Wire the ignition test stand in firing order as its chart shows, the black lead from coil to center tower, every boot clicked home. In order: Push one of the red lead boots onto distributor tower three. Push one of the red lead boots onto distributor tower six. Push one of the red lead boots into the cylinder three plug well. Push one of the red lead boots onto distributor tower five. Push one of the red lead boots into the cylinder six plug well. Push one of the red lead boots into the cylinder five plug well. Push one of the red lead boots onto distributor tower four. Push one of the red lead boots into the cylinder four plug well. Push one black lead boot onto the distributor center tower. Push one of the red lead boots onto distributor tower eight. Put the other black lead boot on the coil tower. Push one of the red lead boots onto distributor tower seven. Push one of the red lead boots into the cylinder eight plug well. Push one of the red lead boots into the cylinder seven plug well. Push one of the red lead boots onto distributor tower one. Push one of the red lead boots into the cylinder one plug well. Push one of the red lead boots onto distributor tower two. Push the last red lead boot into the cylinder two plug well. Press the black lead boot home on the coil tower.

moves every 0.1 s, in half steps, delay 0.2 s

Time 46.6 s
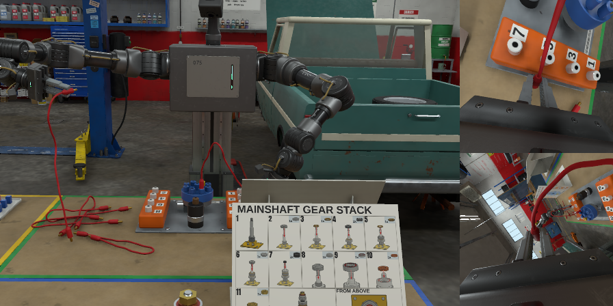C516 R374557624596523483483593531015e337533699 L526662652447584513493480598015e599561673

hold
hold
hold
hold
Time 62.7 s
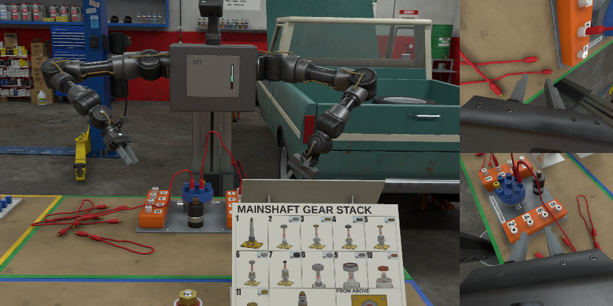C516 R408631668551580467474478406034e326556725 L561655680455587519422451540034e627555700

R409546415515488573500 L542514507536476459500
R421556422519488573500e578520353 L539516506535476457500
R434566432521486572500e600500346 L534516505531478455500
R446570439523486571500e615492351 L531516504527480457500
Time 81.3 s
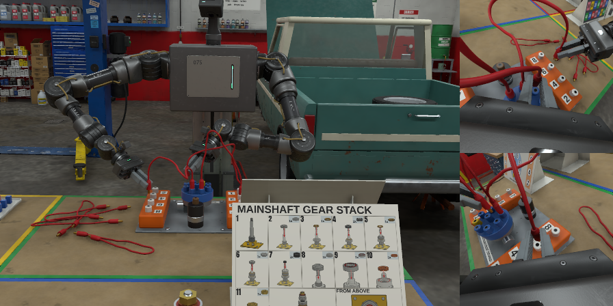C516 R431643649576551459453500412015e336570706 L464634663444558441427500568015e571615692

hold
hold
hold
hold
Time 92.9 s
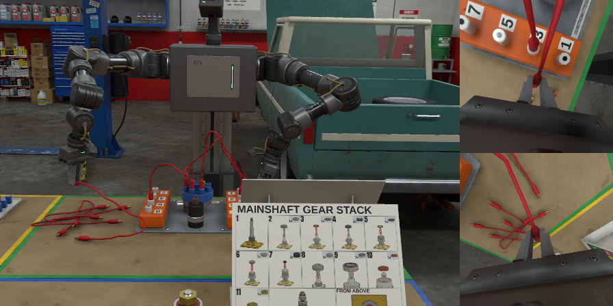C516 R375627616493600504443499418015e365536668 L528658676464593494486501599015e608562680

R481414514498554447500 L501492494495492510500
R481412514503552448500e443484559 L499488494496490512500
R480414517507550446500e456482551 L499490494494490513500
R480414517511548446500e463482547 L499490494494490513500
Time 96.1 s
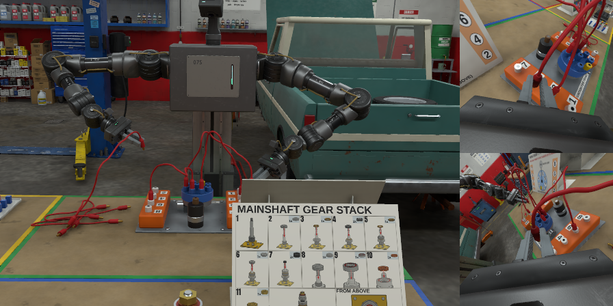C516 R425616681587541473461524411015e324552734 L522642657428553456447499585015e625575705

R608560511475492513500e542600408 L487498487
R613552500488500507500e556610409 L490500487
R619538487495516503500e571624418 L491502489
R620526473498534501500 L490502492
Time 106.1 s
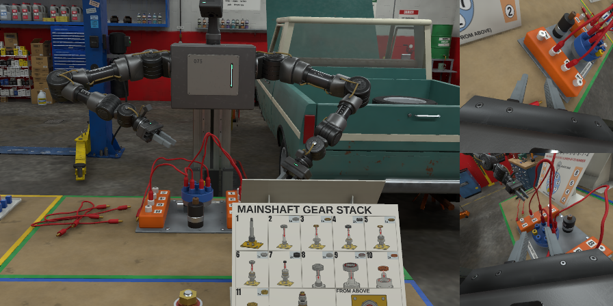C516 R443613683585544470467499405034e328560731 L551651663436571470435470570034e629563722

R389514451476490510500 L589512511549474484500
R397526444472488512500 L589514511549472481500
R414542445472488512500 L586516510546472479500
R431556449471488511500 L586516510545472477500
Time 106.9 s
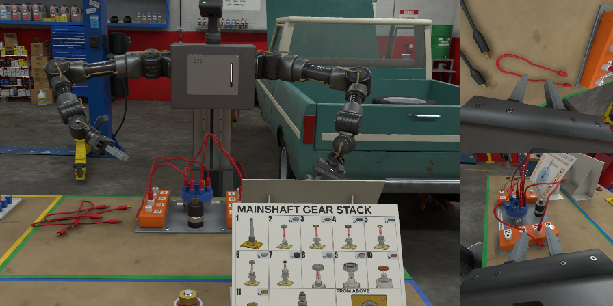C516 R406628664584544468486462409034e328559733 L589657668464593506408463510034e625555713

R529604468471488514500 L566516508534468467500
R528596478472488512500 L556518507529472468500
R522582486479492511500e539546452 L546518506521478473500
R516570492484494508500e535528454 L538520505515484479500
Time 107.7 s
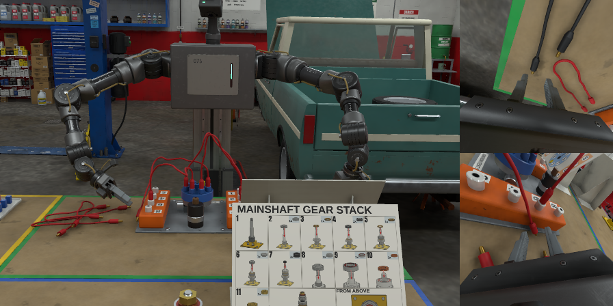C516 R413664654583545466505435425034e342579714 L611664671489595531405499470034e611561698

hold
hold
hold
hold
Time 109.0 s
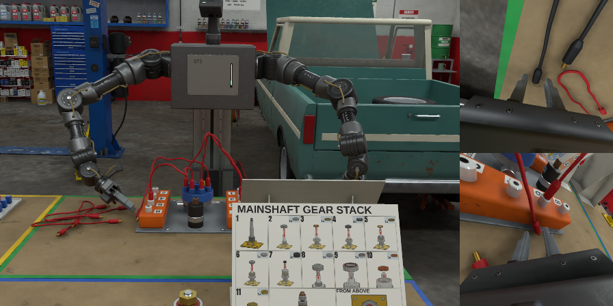C516 R417668653580546462503434425027e344583713 L612674671492595531403500475034e607568696

R518512491500502500500 L500504500
R511506495
hold
hold
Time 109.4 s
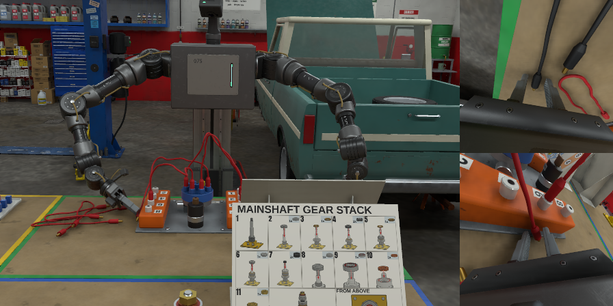C516 R421670651580546462502434425027e347586711 L612675671492595531403500475034e606569696

R498500501500500500473 L500500500500500500466
hold
hold
hold
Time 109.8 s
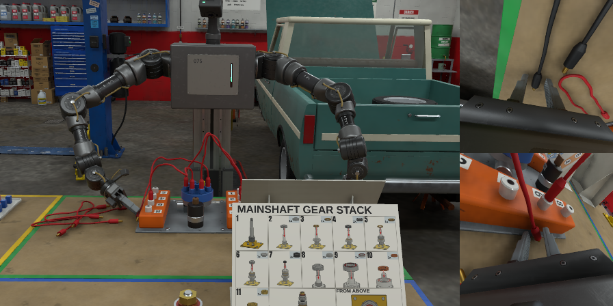C516 R421670651580546461502433425017e347585711 L612675671492595531403500475027e606569696

hold
hold
R500498500 L500498500
R495488503 L500486500
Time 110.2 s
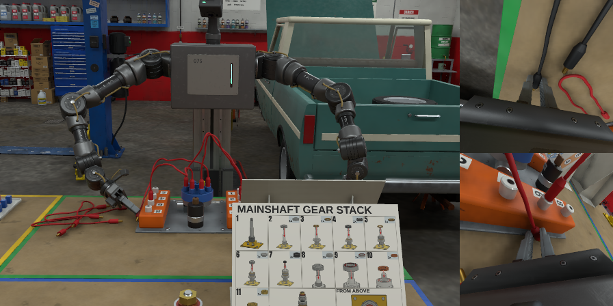C516 R421670651580546461502434425015e347585711 L612675671492595531403500475015e606569696

R488478507 L500474500
R480466510 L500460500
R479462511 L499456503
R485474507 L498470501
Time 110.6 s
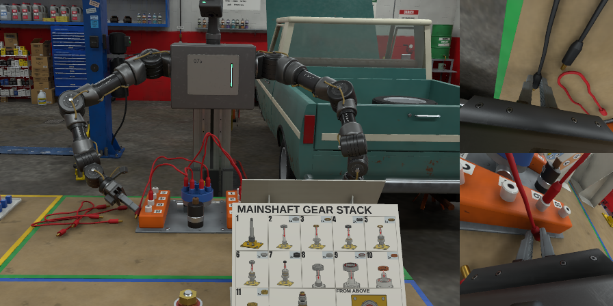C516 R419666652580546461502434425015e344582713 L612670671492595531403500475015e609565697

L501488502
hold
R502500499
hold
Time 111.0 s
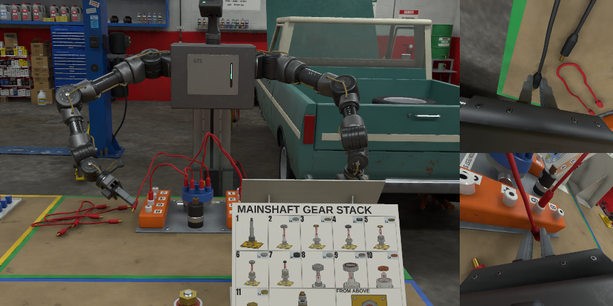C516 R417663653580546461502434425015e342579714 L612666671492595531403500475015e611562698

hold
hold
L498500501
hold
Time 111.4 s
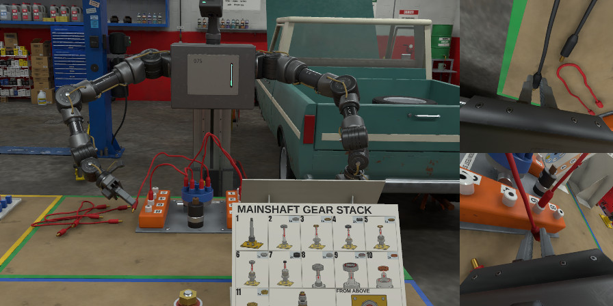C516 R417663653580546461502433425015e342579714 L612666671492595531403500475015e611563698

hold
hold
R498498501
R498494501 L500490500
R500490500 L500472500
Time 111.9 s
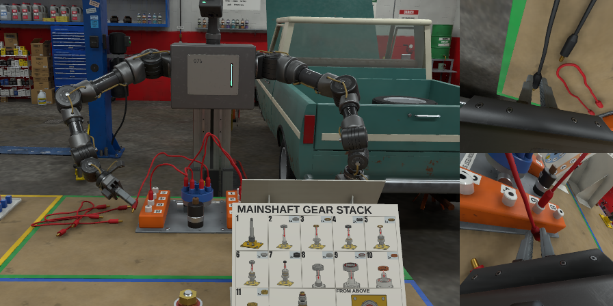C516 R417663653580546461502434425015e342579714 L612666671492595531403500475015e611563698

R497484499 L499448498
R494480499 L499428498
R492476498 L497410495499498503500
R488474496 L495392492498496508500e522428520
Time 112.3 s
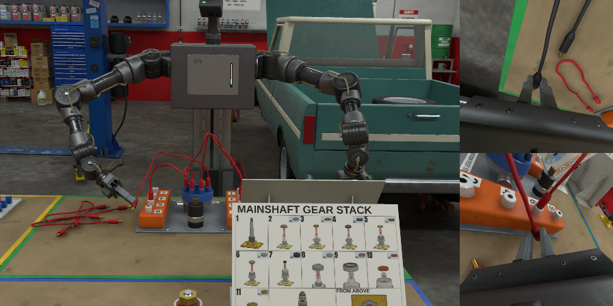C516 R417660653580546461502434425015e340577715 L612659671492595531403500475015e614556700

R483474492 L491382489496492519500e525422525
R476476489 L488376484489488535500e532422539
R473476486 L485376483485484547500e536436551
R467478485 L484378482483480556500e534454552
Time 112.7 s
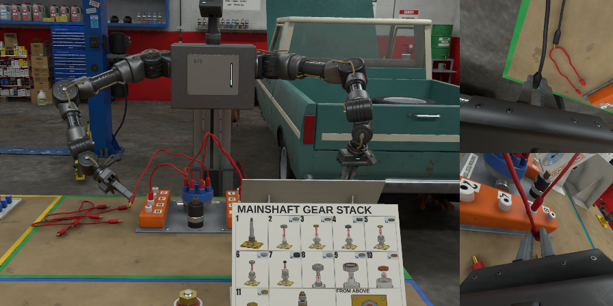C516 R414655651580546461502433425015e338573716 L610635668481595527405490471015e620540706

R461478482 L479378478482480558500e527466544
R455484481502502499500 L474378474481480561500e525476541
R453486477505504497500 L466382472480478559500e525486548
R449486475508504495500 L459384472480478559500
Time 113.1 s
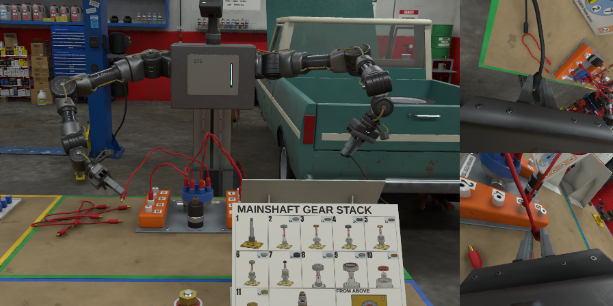C516 R406651648580546461502434425015e336570718 L606609664443582510422450463015e627532716

R454486479508506495500 L452392476480480559500
R463488486510506494500 L447404479481482557500
R470490490510508494500 L443416484484482550500
R476488491514510492500 L434430492487484543500
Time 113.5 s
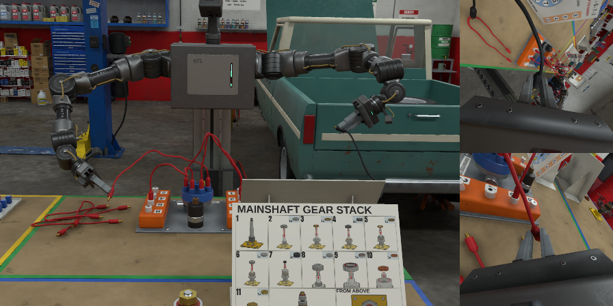C516 R396648643580545461497438422015e336568718 L597586659415551490455419463015e634537730

R481484496515510490500 L425448500487488532500
R488480500516510492500 L413472512487492517500
R496480505516510492500 L405498526483498506500
R505482511515510490500 L403524541469504496500
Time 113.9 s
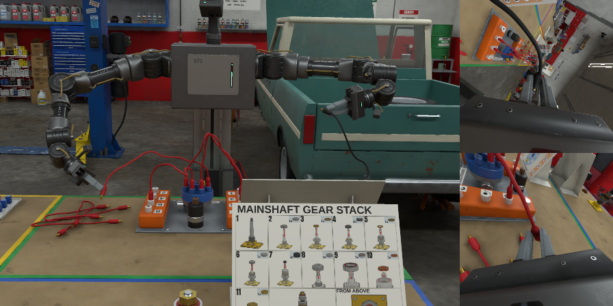C516 R391645642580545460488447416015e334567720 L582573658406526478481407468015e640549744

R512482516515510490500 L401542552455506488500
R518486522515510490500 L406556561442510482500
R523488526515510490500 L411564565433512480500
R527490532515510490500 L415568564432512478500
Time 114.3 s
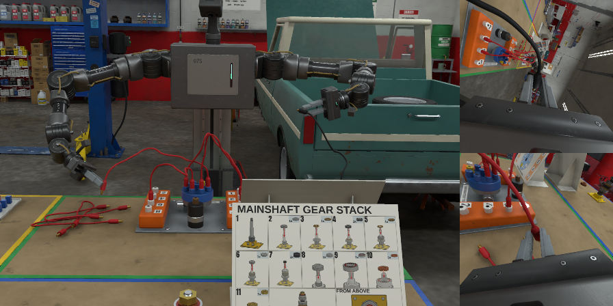C516 R393641644580544459478458412015e332565723 L561579667407525475476403494015e641551751

R532490537515508490500 L414572563431514477500
R538492538517508489500 L416576562432514474500
R540496538517510489500 L417578559433514476500
R544500536515510490500 L417578556435514475500
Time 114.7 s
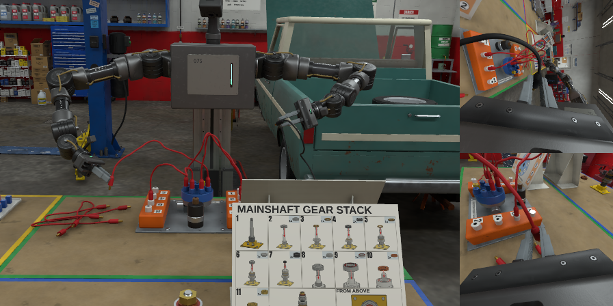C516 R399639651580544459469471409015e330564728 L543593680408527471462418543015e641555752

R544500536515510490500 L416578550434516473500e484558458
R543502535515510490500 L413576545434516473500e473572449
R542504530515508490500 L410574537438516473500
R542504526515508490500 L404574527445514476500
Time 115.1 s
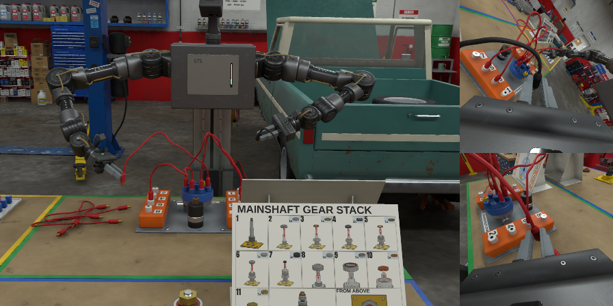C516 R408639659580543458461484409015e330564730 L525610692410529467457457579015e637568743

R540504522514508492500 L400570513454510479500
R539506518512506493500 L405558498470504486500
R537508514508506495500 L407546480486494492500
R534506509507504496500e508510483 L406534455495476496500e404602459
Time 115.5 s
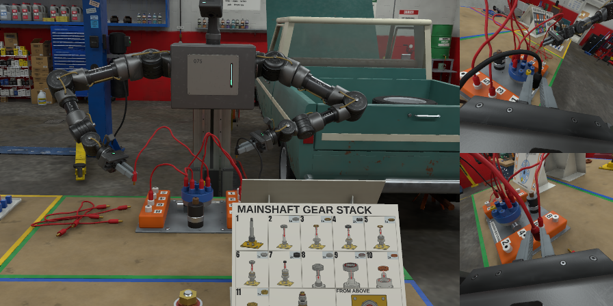C516 R417640665580542457455496411015e330567729 L504625696412531464461496592015e623591733

R532506506505504497500 L407524433499460498500
R529506501 L419514423500452500500
R524506501 L436508420500452500500e372594499
R521504499 L454504425500464500500
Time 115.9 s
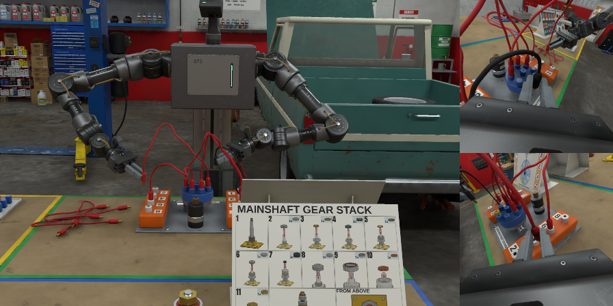C516 R425641666580542457452502412015e332570726 L484632685421531447444500583015e600614727

R520502497 L467502436500480500500
R516502495 L482502448
R513502494 L490502461
L495500480
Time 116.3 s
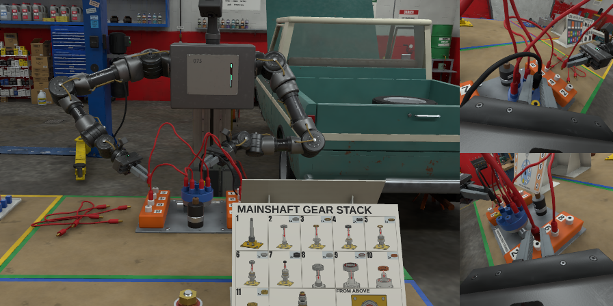C516 R429642666580542457452502413015e334572724 L474633671435531431428500569015e584621723

hold
hold
L501498502
hold
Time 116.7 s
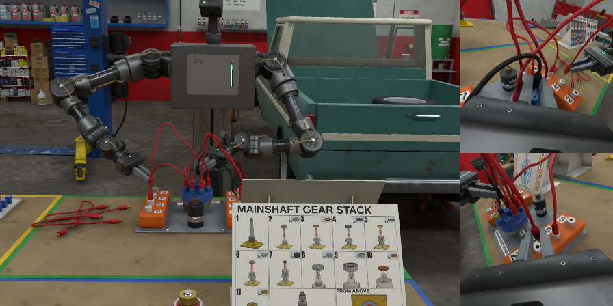C516 R430642665580542457452502412015e334572723 L473633667435531431427500569015e584620721

R502500499
hold
hold
R505514508503500501500 L495512508
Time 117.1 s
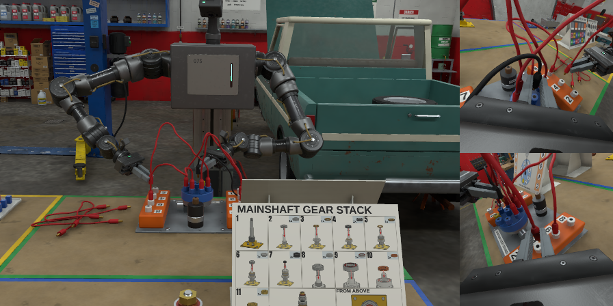C516 R430642665580542457452502412015e334572723 L473633667435531431427500569015e584620721

R510526515 L491524512502498499500
R507526512503502501500 L494526509
R503518505 L498520504
R500512500 L500514500
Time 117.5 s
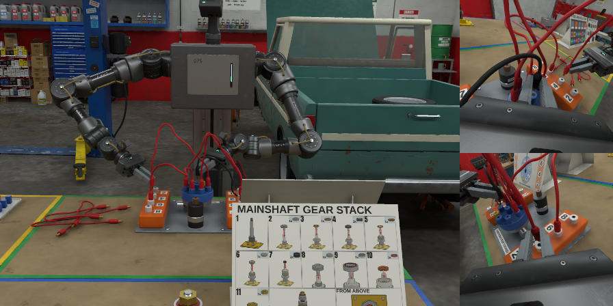C516 R431646667580543457452503413015e336575723 L472636669435532431427500568015e582622723

R500512500 L502512499
R500512500 L500512500
R500512500 L501514502
R500512500 L500512500
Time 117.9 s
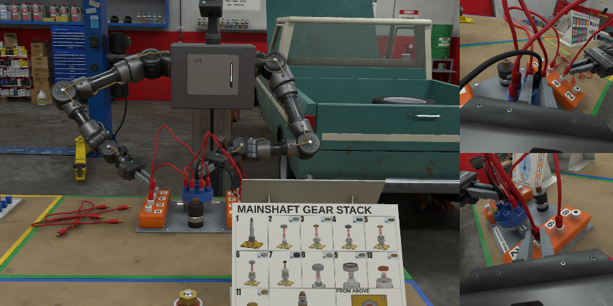C516 R431649667579543457451503413015e336576722 L472640669435532431427500568015e582623724

R502512499 L500514500
R502512499 L499512498
hold
hold
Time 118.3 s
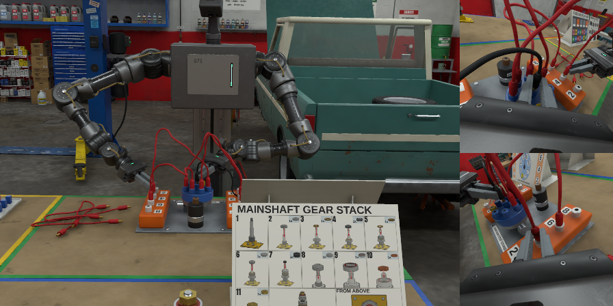C516 R431651667579543457451503413015e337578722 L472641669435531430427500568015e581623725

hold
R502508499501500502500 L497510499501502497500
R500516500 L498516501
R500522500502500503500 L498522501503500498500
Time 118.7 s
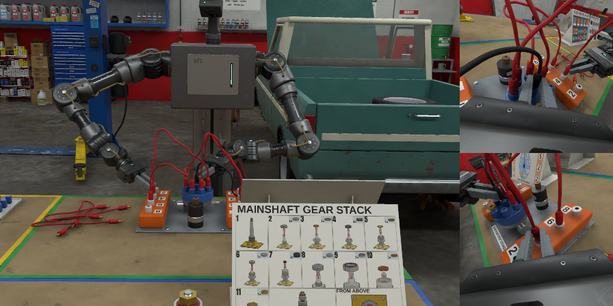C516 R431651667579543457451503413015e337578722 L472642669435532431427500568015e582623725

R500526500 L497526499505500497500
R502524499 L497526499
hold
hold
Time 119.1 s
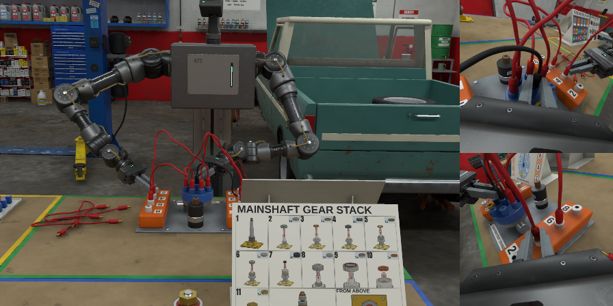C516 R431653667579543456451502413015e338579722 L472644669435531430427500568015e581624725

R500506500504498502500 L498506501503502498500
R501498502503498501500 L498496501502502499500
R501494502 L500494500
hold
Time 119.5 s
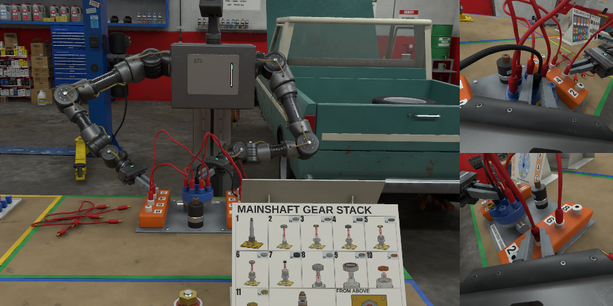C516 R431653667579543457451503413015e337579722 L472644669435532431427500568015e581624725

hold
hold
hold
R501504502 L501502502
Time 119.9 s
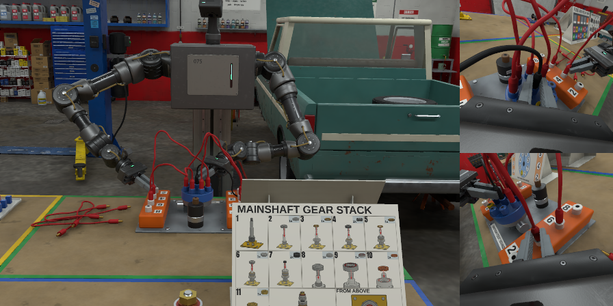C516 R431653667579544457451503413015e337578722 L472644669435533431427500569015e582623725

R501510502 L499508503
R501506502 L499506503
R501502502501500502510 L498502501502500499510
R501502502503500501507 L498500501502500499507
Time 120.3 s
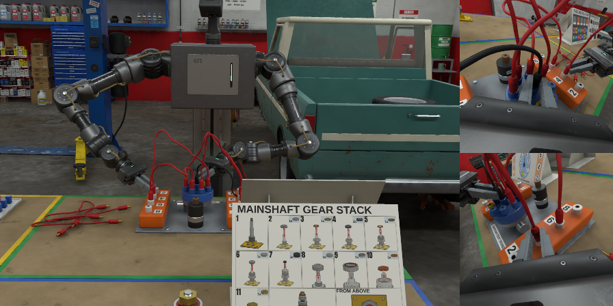C516 R431653667579543457451503413015e338579722 L472644669435531431427500568015e581624726

hold
R501500502500500500500
R497498502 L502500503e505494492
R484490508 L511494510e513494499
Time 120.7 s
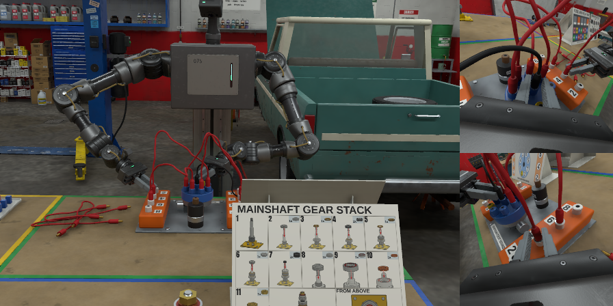C516 R432653668579543457451503413022e338579722 L472643669435532431427500568022e581624726

R471482514 L519486519
R458476516 L526480534
R453478515 L532474544500502500512
R458486505504502500500 L538470549500508500500
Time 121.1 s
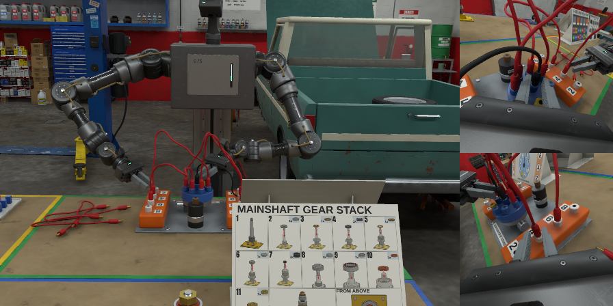C516 R426650670579544457451503413022e334574726 L475641673435532431427500568022e585623727

R470496493512504497512 L539466551500516500500
R477504482528510492500 L543462554500528500500
R478506476543516490500 L549462556500542500500
R479506473555522490500e503484479 L554466553500546500500
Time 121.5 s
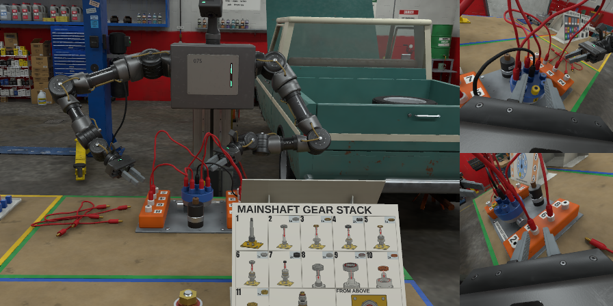C516 R418648669579546459448514416034e332570729 L484633684428532439436501576034e599616730

R478510472561526488500 L558472548501542502500
R475510468562528490500 L562482539503530501500
R474512466563530491500 L565490528502518499500e562424520
R476512465561532492500 L577500514501508490500
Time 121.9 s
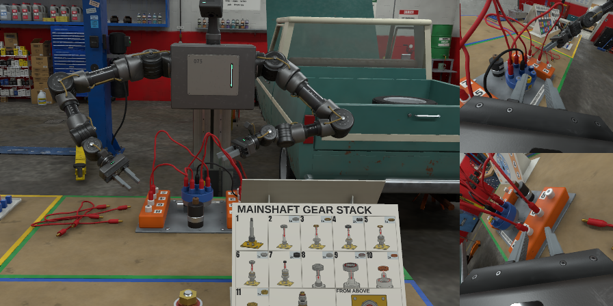C516 R414650663576555467438550440034e333568724 L496627694414532461459500591034e619595728

R479514466562534494500 L590506501503504479500
R481514465561536495500 L597512489504504465500
R482514467557536497500 L598518479505506452500
R480514468558538499500 L597524470507506444500
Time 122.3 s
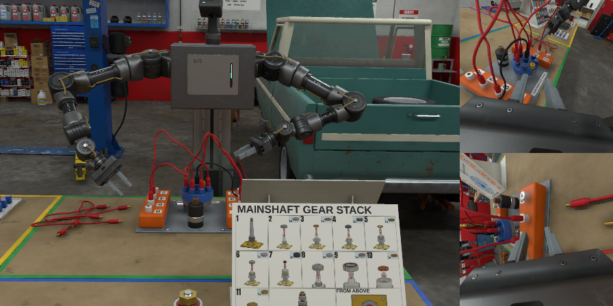C516 R409653656572565476431571485034e336568718 L514628695418545465463504593034e630578734

R481514469559540501500 L595528464510506440500
R484514470558540502500 L592534459511508439500e487438437
R486514473554540504500 L590538456512510440500
R487514475555544506500 L589544454514512439500
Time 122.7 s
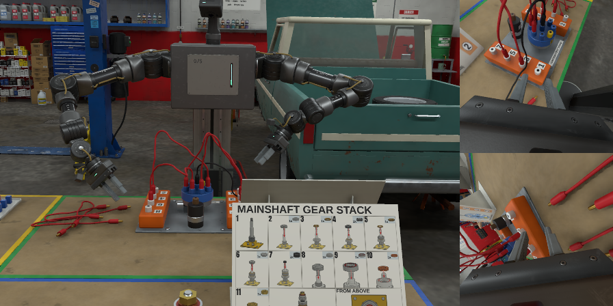C516 R405656649567573485435567535034e341569709 L534634689441576473472512595034e632563728

R488514477554544507500 L585550454516512438500
R489512479550544509500 L576556455516512438500
R488512481551546510500 L565560457517512440500
R489514483551548513500 L552564466519514443500e403498393
